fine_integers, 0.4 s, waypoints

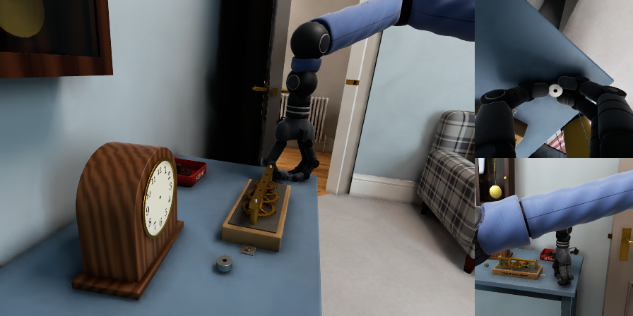R 600 -331 3, 0 0 -100, -72 -70 0, 12, tips 0 -19 158, 15 16 160, -15 16 159. Base. Camera 443 401 299, 38 -87 -32, -91 -42 7
60005,-33071,288,-28943,12185,-58,1247,0,-1878,15831,1517,1623,16004,-1517,1614,15945,0,0,0

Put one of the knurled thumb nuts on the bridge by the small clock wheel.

59996,-33103,1513,-28943,12185,-62,0,0,-1467,15635,1517,1220,15807,-1517,1320,15849,-2,-2,1
